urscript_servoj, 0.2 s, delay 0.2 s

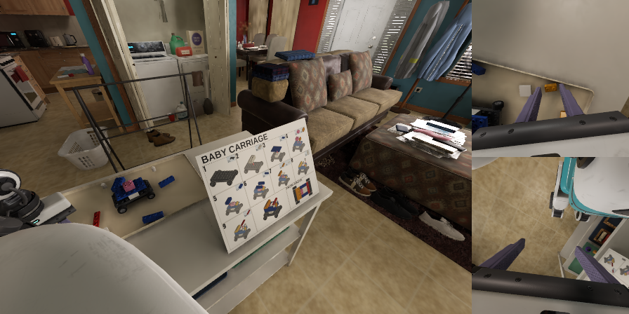R joints 113 52 -70 137 -51 104 -88, 242 -185 285, 0 0 -100, 0 100 0, 128. L joints 34 139 -98 125 -72 31 -115, 54 548 39, 0 0 -100, -100 -3 0, 45. Torso joints 328. Base. Head 35 38. Camera 141 50 530, 65 45 -62, 57 -82 0
servoj([1.9802, 0.9094, -1.2293, 2.3829, -0.8981, 1.8079, -1.5386]) # right
rq_move(0) # right
servoj([0.5994, 2.4236, -1.7086, 2.1842, -1.2576, 0.5387, -2.0153]) # left
rq_move(165) # left
set_torso([0.328])
set_base([0.000, 0.000, 0.0000])
set_head([0.6108, 0.6626])

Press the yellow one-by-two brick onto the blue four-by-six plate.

servoj([0.5872, 2.3896, -1.7261, 2.1742, -1.2859, 0.5037, -1.9864]) # left
rq_move(244) # left
